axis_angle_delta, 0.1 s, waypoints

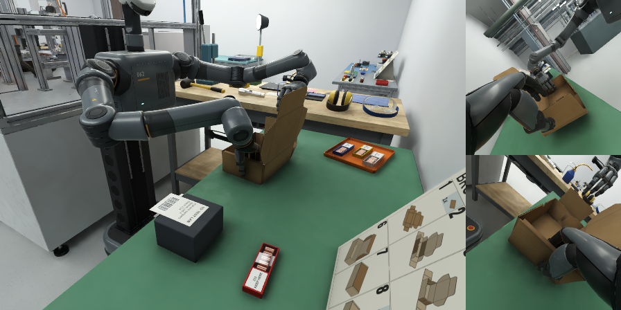R 603 -109 850, 1 0 -100, -4 100 0, 3, tips 17 38 123, 25 58 124, 6 56 124, -13 54 120. L 616 212 984, -3 -41 -91, 6 91 -42, 49, tips 17 -14 123, 27 -79 125, 6 -80 124, -16 -80 121. Base. Camera 911 -782 1275, -42 79 -44, 88 48 3

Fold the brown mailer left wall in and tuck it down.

right position: 0.0 0.0 -0.2; rotation: -0.10 0.15 -0.98 0.5; gripper: 0.0; thumb: 0.4 3.2 -1.6; index: -0.2 -2.1 -1.0; middle: 0.0 -0.6 -0.3; ring: 0.0 -0.4 -0.1
left position: 1.6 2.3 0.0; rotation: -0.98 0.20 0.01 4.4; gripper: 3.5; thumb: 0.1 -1.4 -0.2; index: -0.1 0.8 -0.1; middle: 0.0 0.4 -0.1; ring: 0.0 0.3 0.0
base: 0.0 0.0 0.0
